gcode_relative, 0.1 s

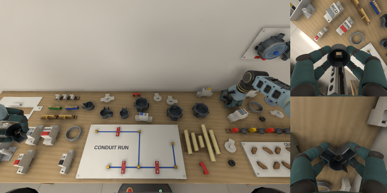R 562 -491 871, 14 0 -99, 97 21 14, 40, tips 19 -28 130, 19 28 131, -19 30 131, -19 -31 131. L 296 441 1073, 1 0 -100, 73 -68 0, 32, tips 19 24 131, 19 -24 131, -19 -23 131, -19 24 131. Base. Head 0 52. Camera 128 0 1476, 61 0 -79, 0 -100 0

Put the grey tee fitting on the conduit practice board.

T1 G91 G1 X-0.1 Y0.0 Z10.5 A0.0 B0.0 C0.0 S25.6
T2 G91 G1 X3.0 Y-19.7 Z-3.7 A0.0 B0.0 C-1.6 S16.5
